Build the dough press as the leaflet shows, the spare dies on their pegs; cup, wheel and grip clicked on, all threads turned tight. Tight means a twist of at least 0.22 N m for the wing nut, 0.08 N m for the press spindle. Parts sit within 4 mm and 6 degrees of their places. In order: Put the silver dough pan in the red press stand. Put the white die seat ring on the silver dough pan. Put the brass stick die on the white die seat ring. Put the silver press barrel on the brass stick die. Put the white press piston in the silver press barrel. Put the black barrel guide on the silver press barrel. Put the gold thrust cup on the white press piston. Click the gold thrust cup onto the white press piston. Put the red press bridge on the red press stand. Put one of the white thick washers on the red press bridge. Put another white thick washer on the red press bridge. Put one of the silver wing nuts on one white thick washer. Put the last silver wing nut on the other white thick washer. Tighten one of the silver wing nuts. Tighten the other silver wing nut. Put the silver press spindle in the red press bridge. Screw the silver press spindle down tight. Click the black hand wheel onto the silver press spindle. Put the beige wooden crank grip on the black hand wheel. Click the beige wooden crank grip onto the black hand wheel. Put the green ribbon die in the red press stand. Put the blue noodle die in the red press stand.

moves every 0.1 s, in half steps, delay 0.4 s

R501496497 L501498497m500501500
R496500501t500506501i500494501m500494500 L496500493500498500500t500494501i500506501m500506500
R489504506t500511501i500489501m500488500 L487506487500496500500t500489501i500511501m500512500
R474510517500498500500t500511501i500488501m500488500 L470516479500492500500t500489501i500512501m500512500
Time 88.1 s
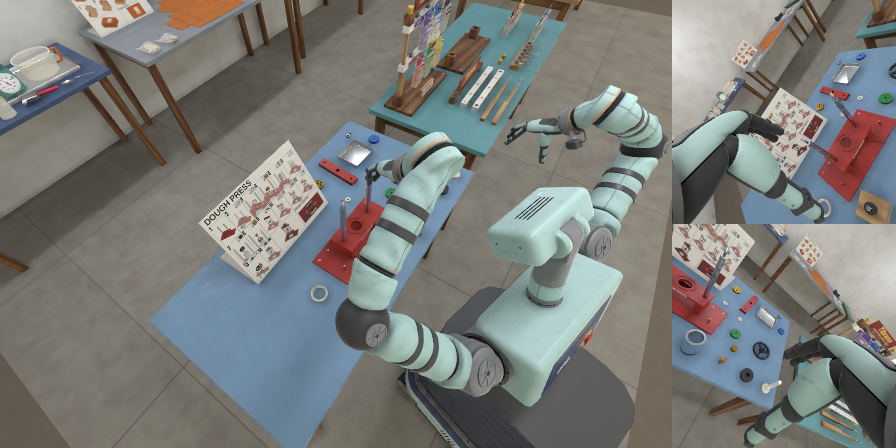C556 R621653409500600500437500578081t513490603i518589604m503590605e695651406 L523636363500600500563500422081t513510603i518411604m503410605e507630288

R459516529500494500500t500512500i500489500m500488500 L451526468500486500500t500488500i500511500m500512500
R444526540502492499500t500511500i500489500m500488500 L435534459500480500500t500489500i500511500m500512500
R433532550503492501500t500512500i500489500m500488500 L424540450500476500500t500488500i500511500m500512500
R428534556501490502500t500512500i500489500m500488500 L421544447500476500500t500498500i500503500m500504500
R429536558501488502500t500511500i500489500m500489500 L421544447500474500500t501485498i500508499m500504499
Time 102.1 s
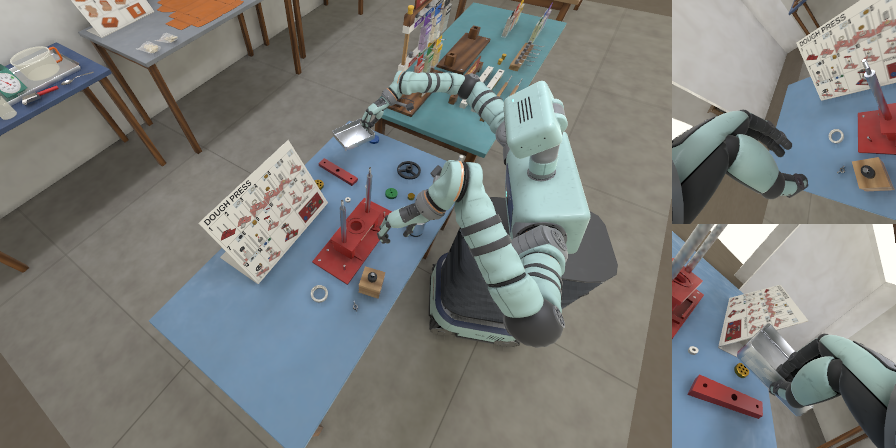C556 R521699495466593484417462459000t513536603i518545605m504546605e622687534 L529657347500600500598500519033t512483604i517438605m504438605e586647293

R462408450502528499500
R465416453500524500500
R472428461500520500500
R481450475500516500500
R490470484500510500500
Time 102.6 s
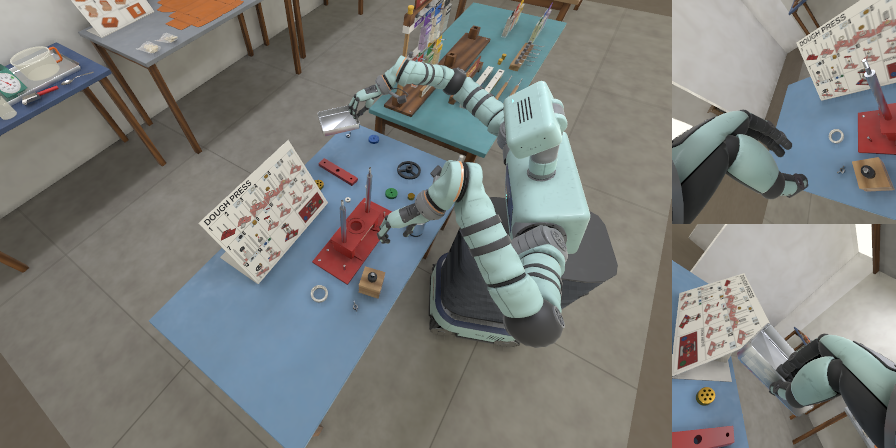C556 R509674481464593494408464483000t513536603i518545605m504546605e602674524 L529657347500600500598500519033t512483604i517438605m504438605e586647293

R497486492t507533478i498472482
R502494499
hold
hold
hold
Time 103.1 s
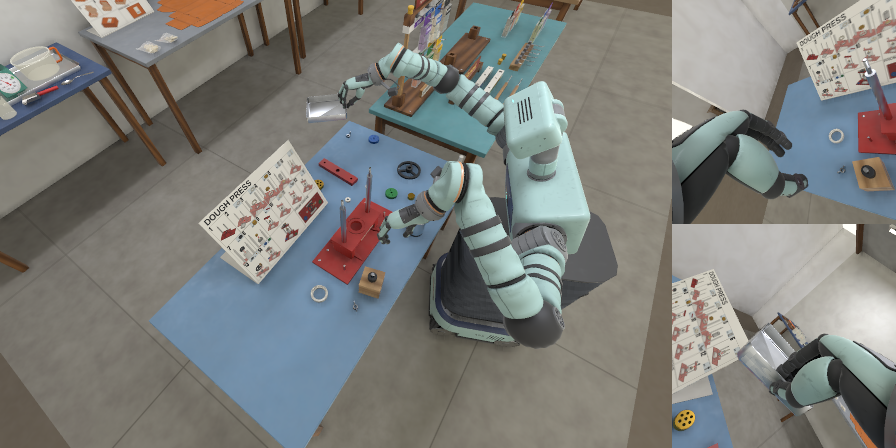C556 R502658472465594500406465500000t513536603i518545605m504546605e590663510 L529658347500600500598500519033t512483604i517438605m504438605e586647293

hold
R503498501
hold
R503498501
hold
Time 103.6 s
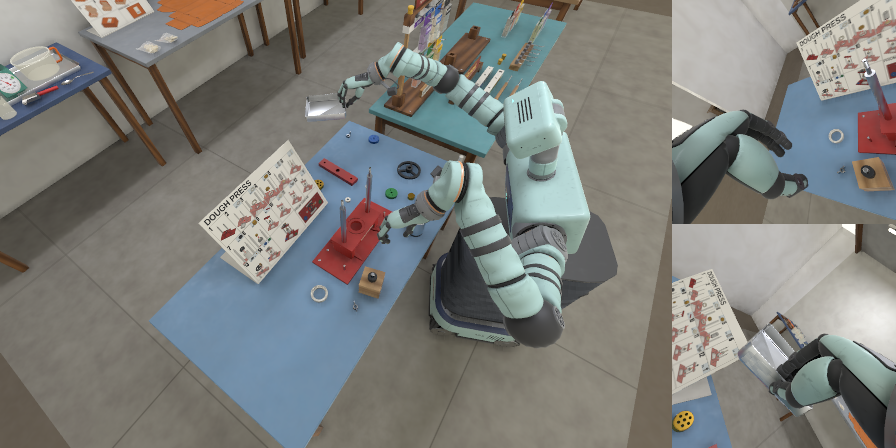C556 R502657472465594501406465500000t513536603i517545605m504546605e590663510 L529657347500600500598500519033t512483604i517438605m504438605e586647293

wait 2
B500501499
B499505498
B499511495
B499517492
B498523490
B497529487
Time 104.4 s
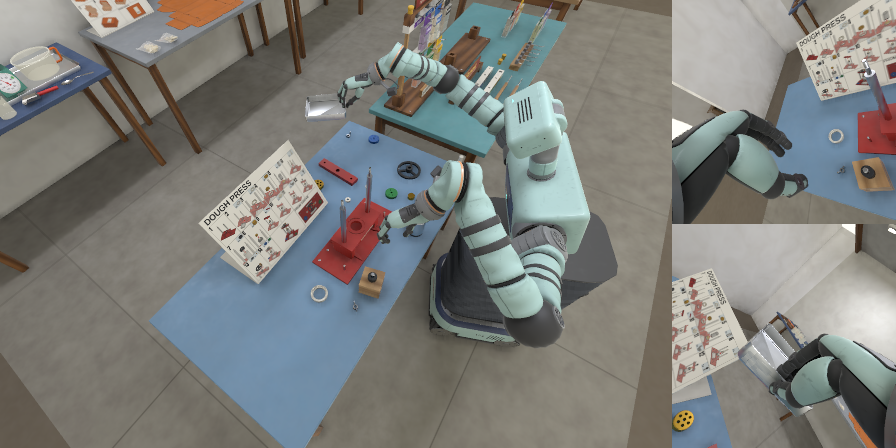C556 R502658472465594501406465500000t513536603i517545605m504546605e590663510 L529657347500600500598500518033t512483604i517438605m504438605e586647293

B497534484
B497538483
B497543481
B496548478
Rt506533479 B496553476
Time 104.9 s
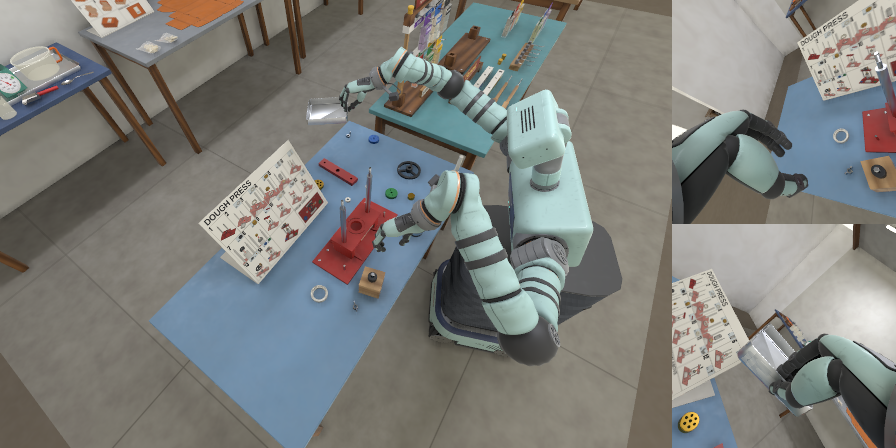C556 R503658466465594502406465504000t513536603i517545605m504546605e593663501 L525657341500600500599500515033t512483604i517438605m504438605e581647285

B496556475
B496559473
B495562471
B495565470
B495568470
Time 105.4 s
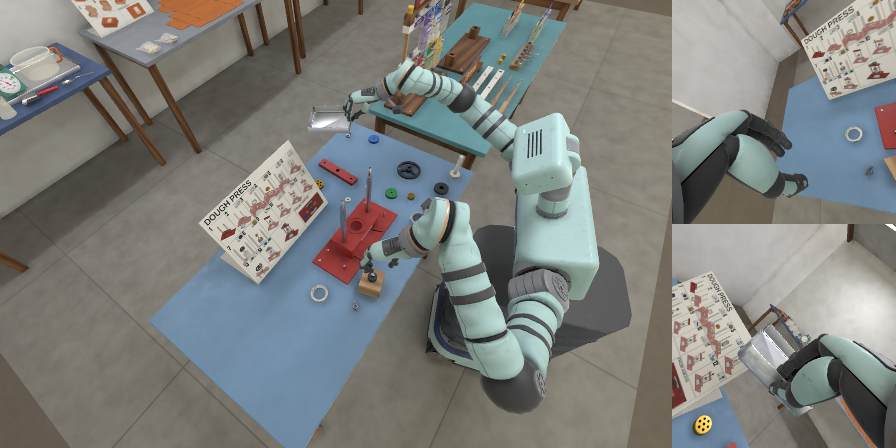C556 R506658453465594505407465511000t513536603i517545605m504546605e598663482 L517657326500600500600500506033t512483604i517438605m504438605e568647267

B496569469
B496571468
B495571468
B495571467
B495571467
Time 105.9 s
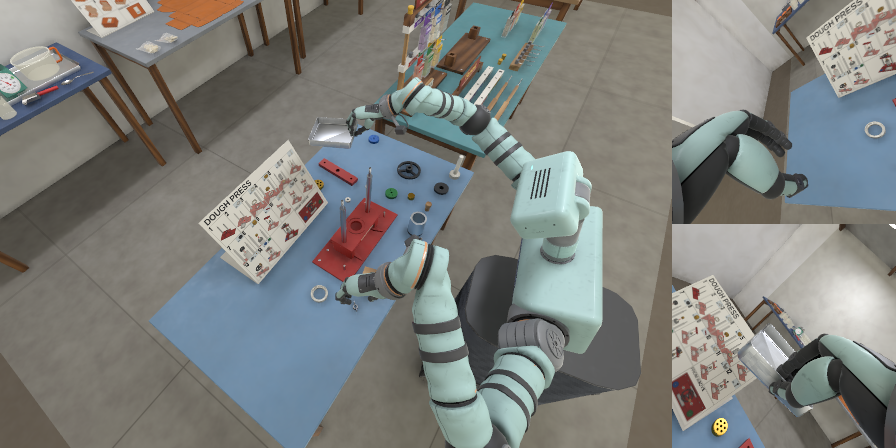C556 R507658435466594509409465522000t513536603i517545605m504546605e602663454 L504657308500600500600500495033t512483604i517438605m504438605e549647244

B495570468
B495569469
B496568470
B496566470
B495563471
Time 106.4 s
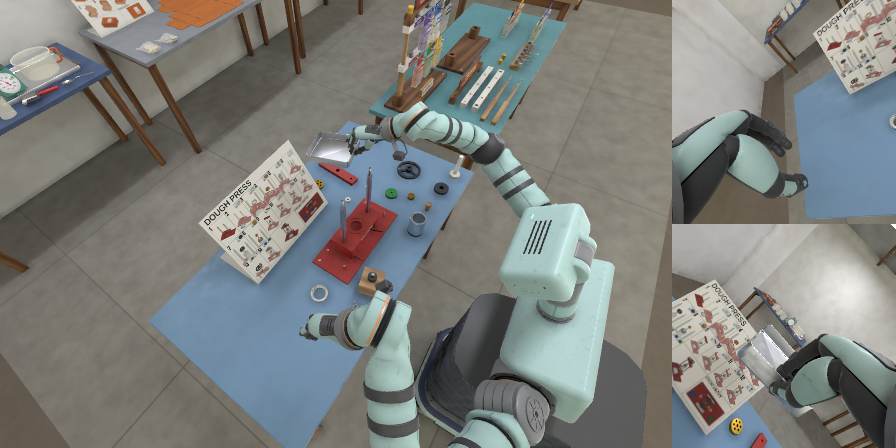C556 R507658416467594513413465533000t513536603i517545605m504546605e603663422 L488657289500600500598500482033t512483604i517438605m504438605e524647221

B495560472
B496557474
B496553476
B496549478
B497544480
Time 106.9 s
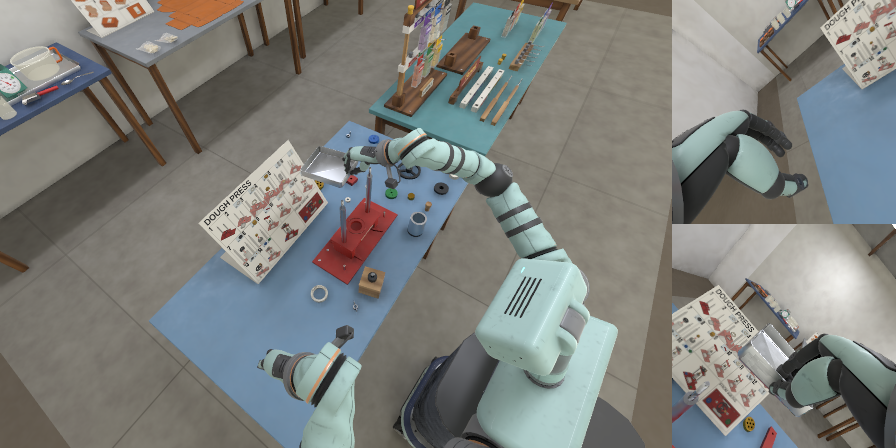C556 R504658397469594517417465543000t513536603i517545605m504546605e600663392 L470658274500600500596500471033t512483604i517438605m504438605e497647202

B497540482
Rt505532479i497472481m501484490 B497535484
B498529487
B498523489
Rm502485491 B498518491
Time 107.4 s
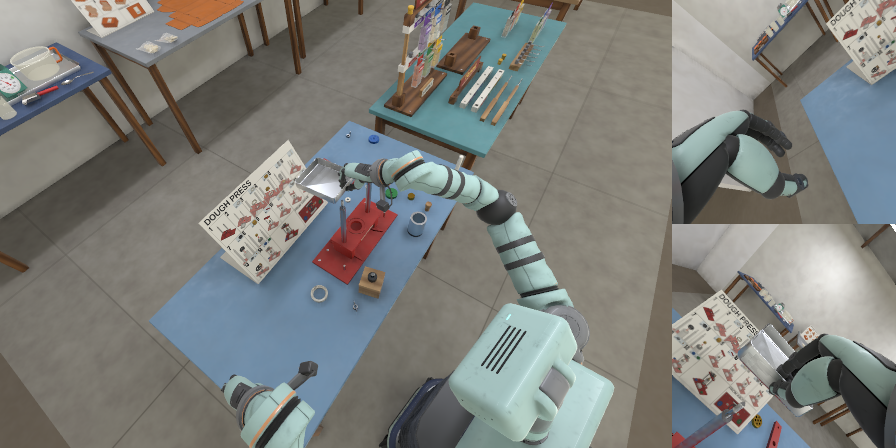C556 R500658384471594520421465550000t513536603i517545605m504546605e596663370 L455658264500600500593500462033t512483604i517438605m504438605e476647190

B499513494
B499507497
hold
hold
hold
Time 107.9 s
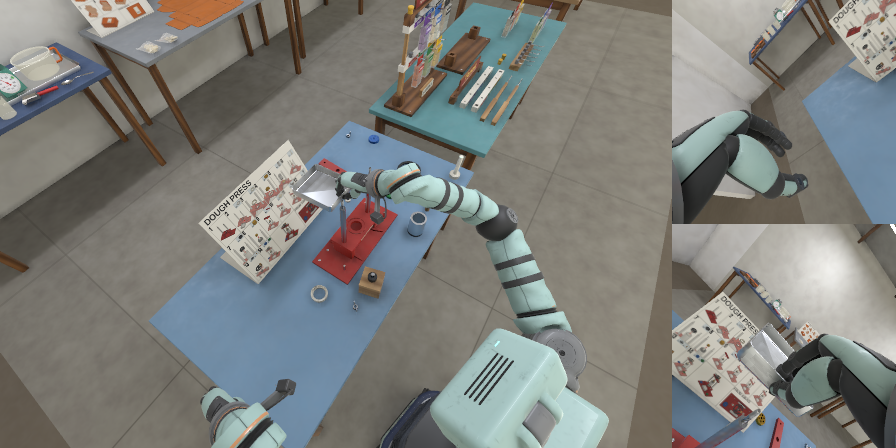C556 R498658378472594521423465554000t513536603i518544605m502545605e593663358 L448658260500600500591500458033t512483604i517438605m504438605e464647184

hold
hold
hold
Re484520501
Re469540502
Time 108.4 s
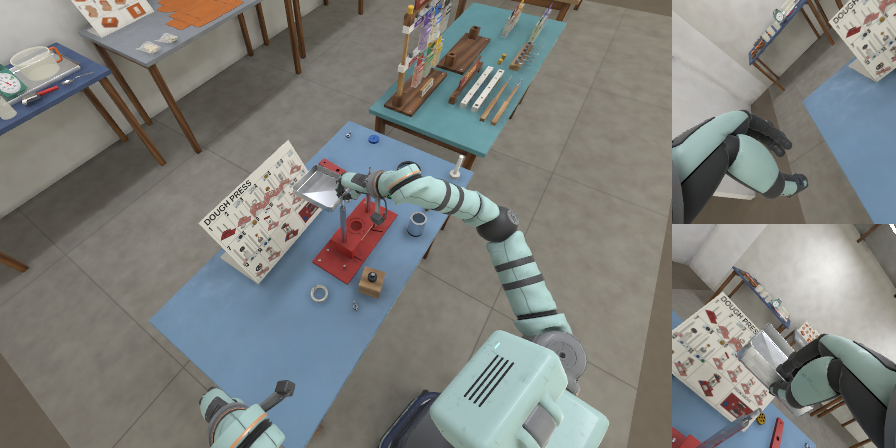C556 R498658378472594521424465554000t513536603i518544605m502545605e592663356 L448657260500600500591500458033t512483604i517438605m504438605e463647183

Re462546500
Re459548497
Re455546492
Re461538490
hold
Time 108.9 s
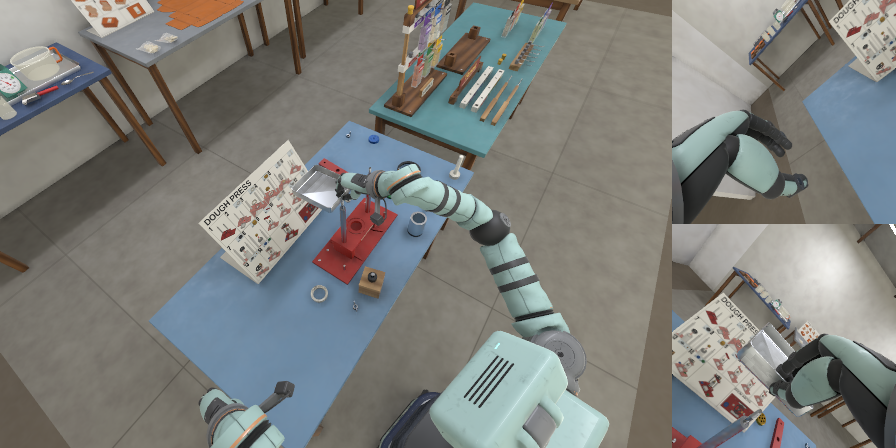C556 R498658377472594521424465554000t513536603i518544605m502545605e589667357 L448657260500600500591500458033t512483604i517438605m504438605e463647183

hold
hold
hold
R513496494
R527494487
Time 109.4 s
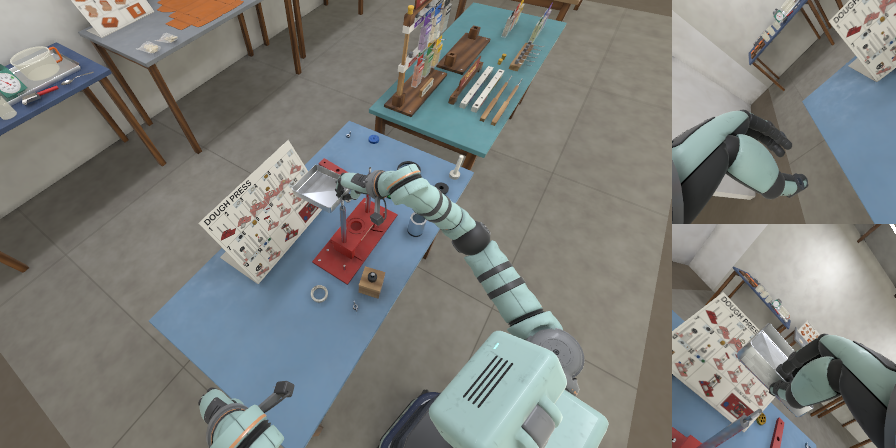C556 R498658377472594521424465554000t513536603i518544605m502545605e581677355 L448658260500600500591500458033t512483604i517438605m504438605e463647183

R551490476
R572488469
R591496469
R603506474t506532480i497472481
R600530485
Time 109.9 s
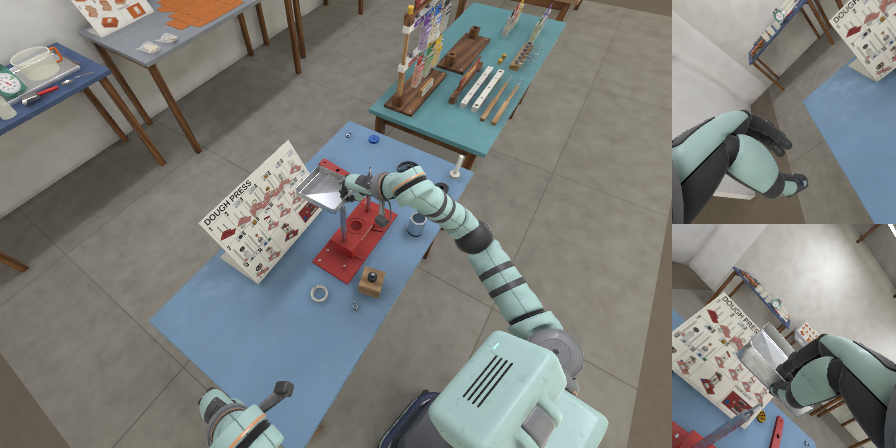C556 R502657375472594521424465554000t513536603i518544605m502545605e583677356 L448658260500600500591500458033t512483604i517438605m504438605e463647183

R593554494e596544508
R580572498e589560501
R568584502e584568493
R556594504e575574485
R549596502e566580478
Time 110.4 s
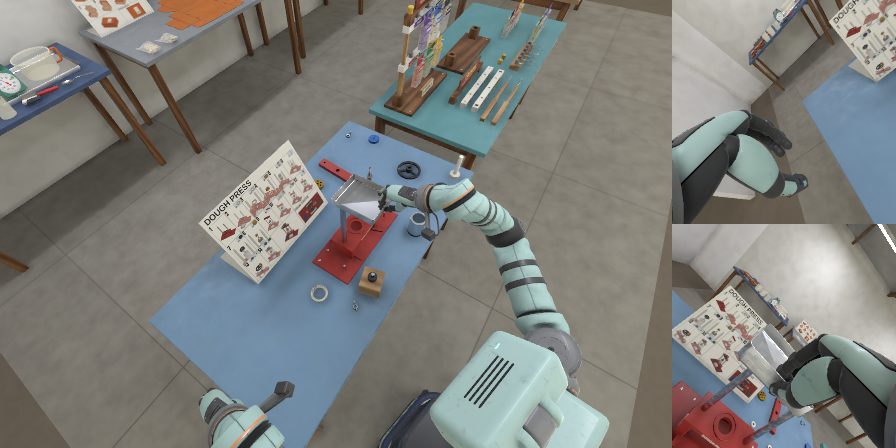C556 R527662369471593522424464554000t513536603i518544605m502545605e605680361 L448657260500600500591500458033t512483604i517438605m504438605e463647183

R544600500e556588471
R540600499500502500500e547594463
R536602500e540598455
R532602500e535598446
R527602499e530594439
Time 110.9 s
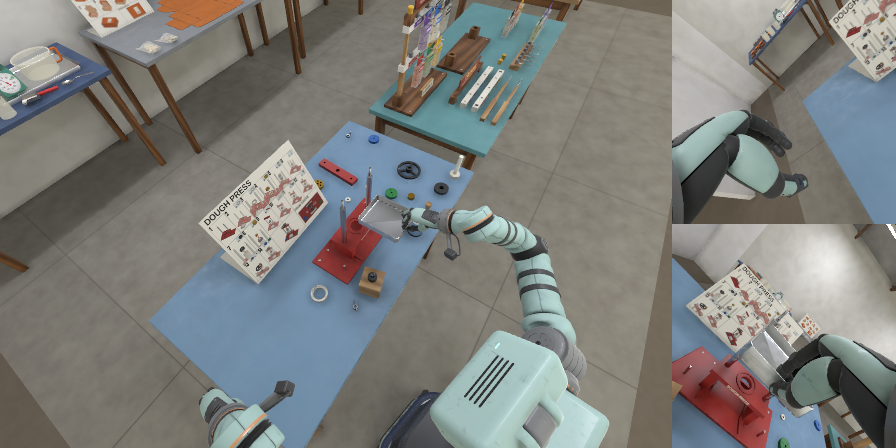C556 R543687370471593521424464554000t513536603i518544605m502545605e628700358 L448657260500600500591500458033t512483604i517438605m504438605e463647183

R527604497e527588432
R522600497e522578429
R516592497e517566431
R508572499e507546447
R503550501e499530465
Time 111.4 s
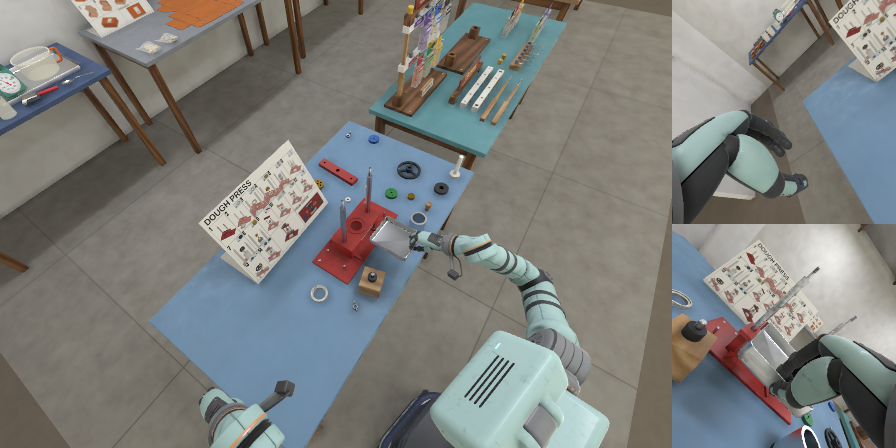C556 R552717370471593521424464555000t513536603i518544605m502545605e640727344 L448657260500600500591500458033t512483604i517438605m504438605e463647183

R495530504
R491514505t505532481i497471480m502485490
R494504502
R498500501
hold
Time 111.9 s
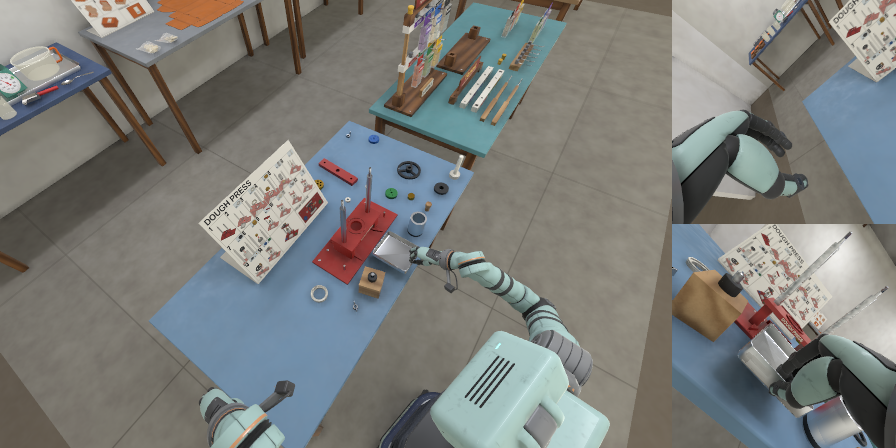C556 R555738371471593521424464555000t513536603i518544605m502545605e645743327 L448657260500600500591500458033t512483604i517438605m504438605e463647183

hold
hold
hold
hold
R499494498
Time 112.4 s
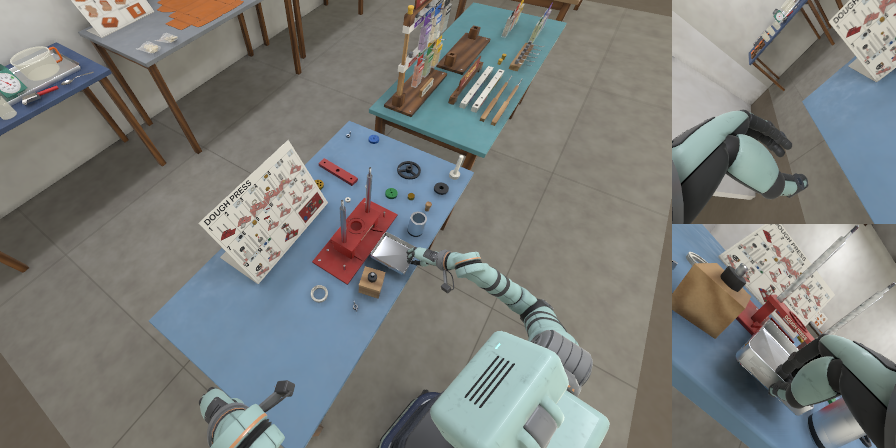C556 R553740371472593521424464555000t513535604i518543605m504545604e644744327 L448657260500600500591500458033t512483604i517438605m504438605e463647183

hold
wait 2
R499498503497500499500
R492500507496500495500t506533480
R487504511495500491500
R482506515493500492500
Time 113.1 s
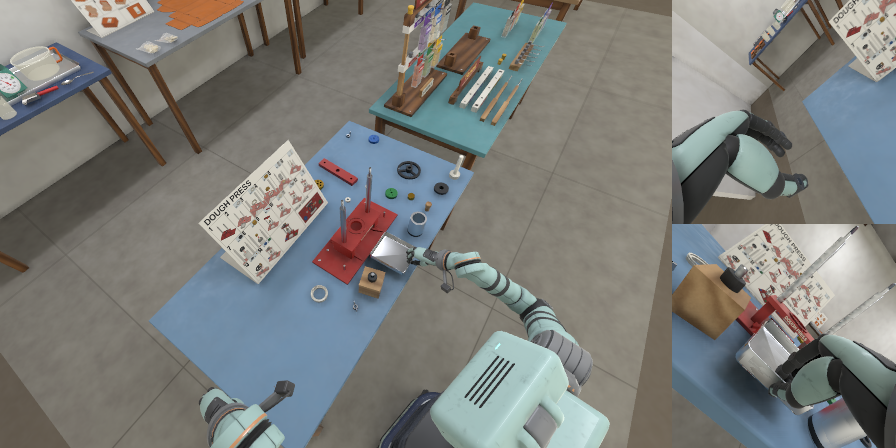C556 R553740371472593521424464555000t513535604i518543605m504545604e643744327 L448657260500600500591500458033t512483604i517438605m504438605e463647183

R477506518496500493500
R475506519496500493500
R472504518
R468500519499500498500
R467496522499500498500
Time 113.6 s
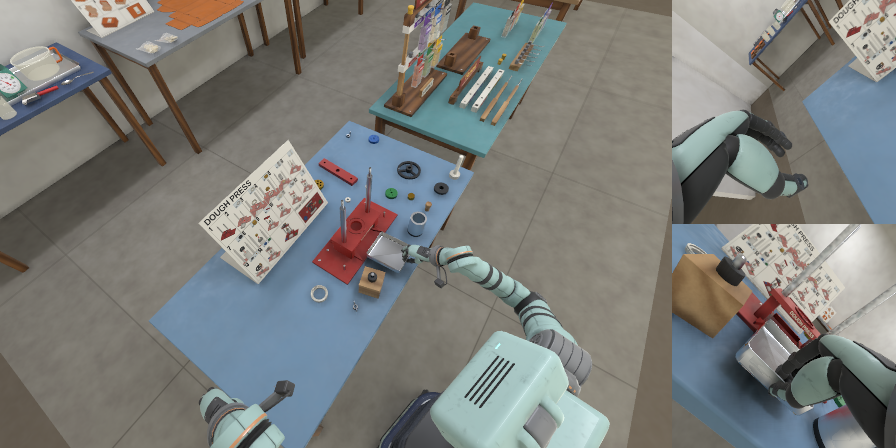C556 R550742374477596517422472556000t513535604i518543605m504545604e640742332 L448657260500600500591500458033t512483604i517438605m504438605e463647183

R464494525
R457494529
R452496533e443500513
R452500533504500505500
R453504531505502509500
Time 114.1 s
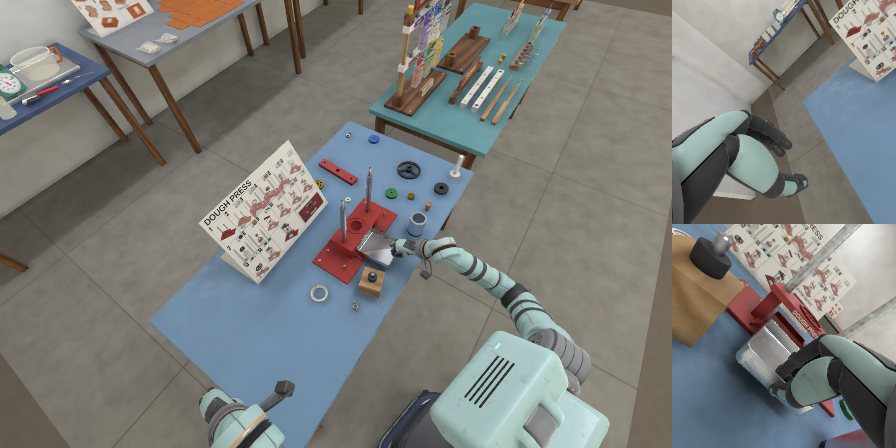C556 R541743381481597514421477557000t513535604i518543605m504545604e630740338 L448657260500600500591500458033t512483604i517438605m504438605e463647183

R458508527508502510500
R465510522510500511500
R476508517508500510500
R487504511505500509500
R495500504504500505500
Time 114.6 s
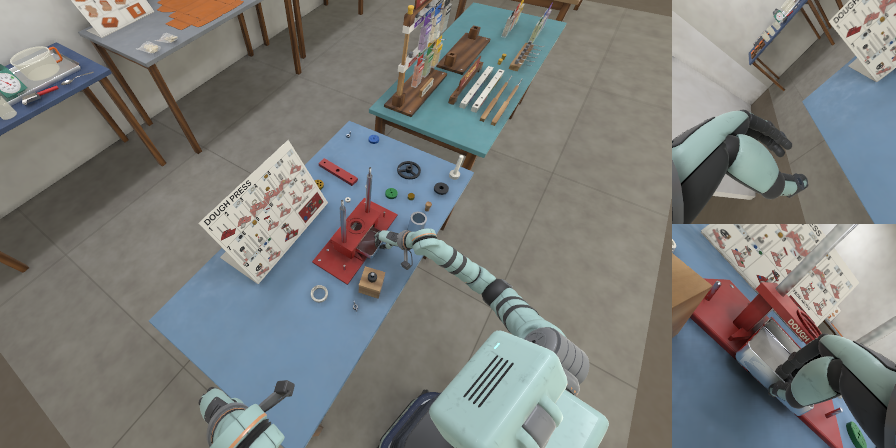C556 R527745390478596516423473557000t513535604i518543605m504545604e617739341 L448657260500600500591500458033t512483604i517438605m504438605e463647183

R500498500
hold
Rt506534479m500486492
Rt504527486i498478487m500489494
R500498500501500502500t501510496i499492496m500496498
